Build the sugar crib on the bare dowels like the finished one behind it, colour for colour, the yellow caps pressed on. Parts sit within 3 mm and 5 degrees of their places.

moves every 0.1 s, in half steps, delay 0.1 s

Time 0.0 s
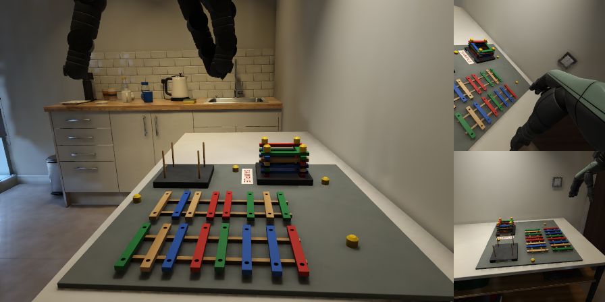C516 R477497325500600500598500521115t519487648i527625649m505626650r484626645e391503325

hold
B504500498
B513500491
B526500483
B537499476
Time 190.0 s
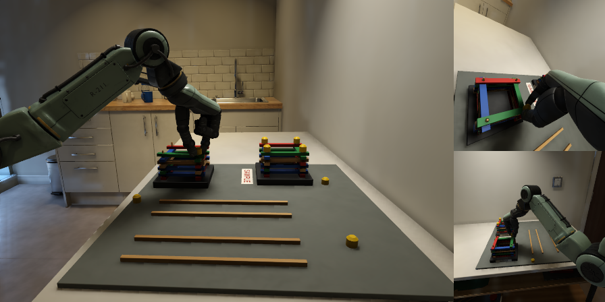C516 R479544420501600501575499566003t520541649i521572650m508554576r487552567e394528358

hold
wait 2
Rt503516495i502485495
Rt501507498i501493498
R498502499t499500500i500501500
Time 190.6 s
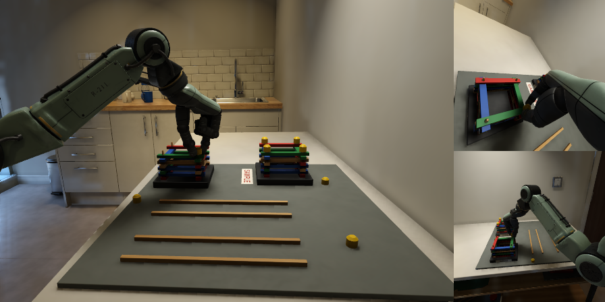C516 R479544420500600500575500566003t520541649i521572650m508554576r487552567e394528358

Rt500499500
R500502500
Rt500499500i500500499
Rt500498500i500501500
Rt500496500i499503500
Ri499503500
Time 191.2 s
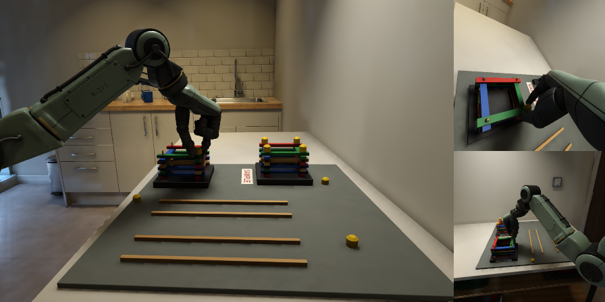C516 R479545420500600500575500566006t519539649i521574650m508554576r487552567e394528358

Ri500502500m500499502r500499502
Rm500501504r500498506
R500490500t500499500m500500506r500499506
R501476498m500499504r500499507
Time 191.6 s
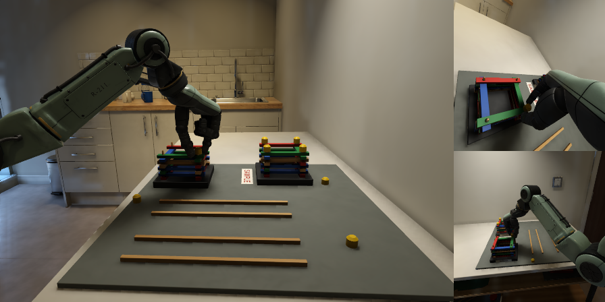C516 R479545420500600500575500566011t519536649i521577650m508554578r487551570e394528358

R514466487500502500500m500498508r500499506
R528464473499504502500m500498505r500498505
R546476454499508502500m500499504
R562492438500512500500m499500503
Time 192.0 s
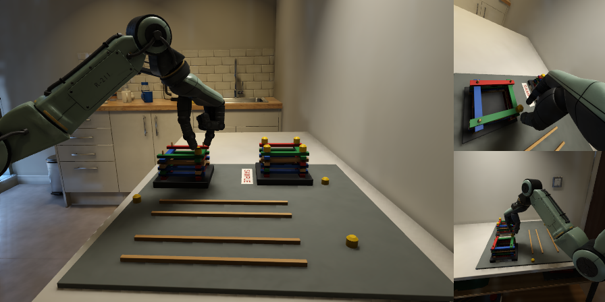C516 R482538417500600500576500565011t519535649i521577650m508552586r487549578e398527359

R568506430500516500500r500500501
R570512430498518499500m500501502
R570516430498520499500m500501501
R569516431498522499500
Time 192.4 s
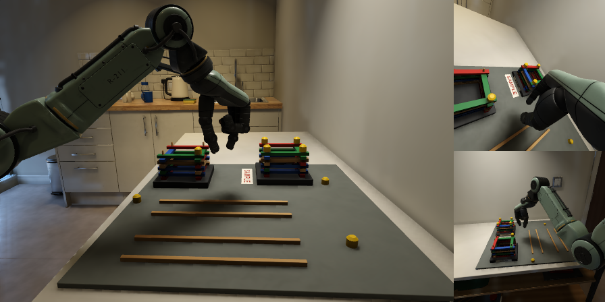C516 R497538402499600500583500556011t519535649i521577650m508552589r487549580e405524355

R569516431499522497500
R568516430501522498500
R569516428500522500500
R570518430498522499500
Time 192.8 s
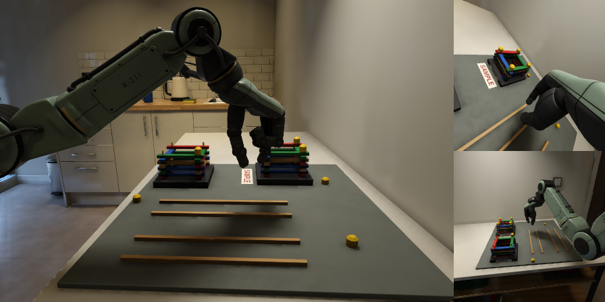C516 R512542386499600501591500541011t519535649i521577650m508553590r487549580e411522351

R571518432499522497500
R569516431499522497500
R569516431498520499500
R569516431498518499500
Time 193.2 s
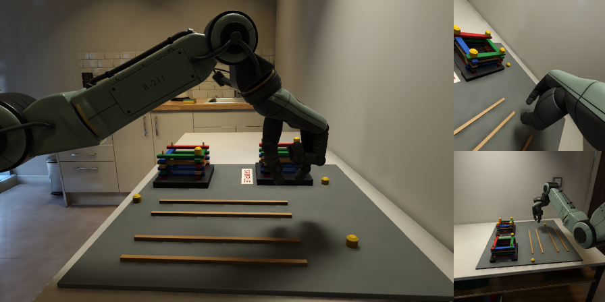C516 R526546373499600501596501527011t519535649i521577650m508553590r487549580e420517347

R567516434499514497500
R562516438499512497500
R550520452
R537524465
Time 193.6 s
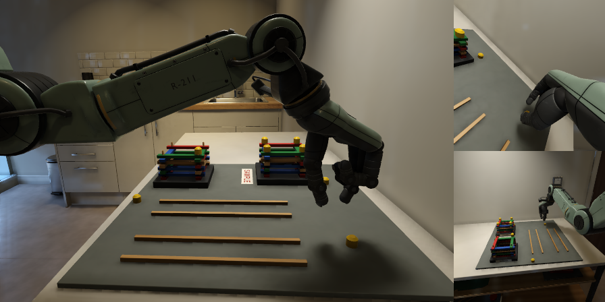C516 R541549357499600500599501515011t519535649i521577650m508553590r487549580e430510343

R521524480
R509520494
R502514501
hold
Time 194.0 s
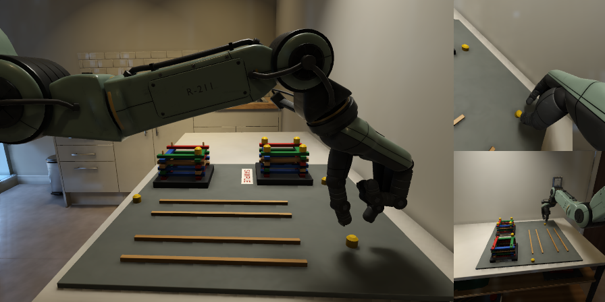C516 R548554350499600500599501514011t519535649i521577650m508553590r487549580e433507340

hold
hold
R497510501
R494522501
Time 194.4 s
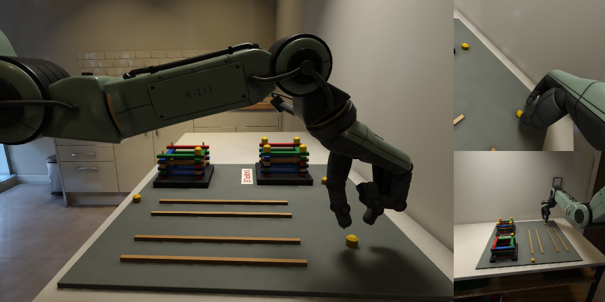C516 R548555350500600500599500514011t519535649i521577650m508553590r487549580e433507341

R493534500
R496538499
R498530499
R500518500
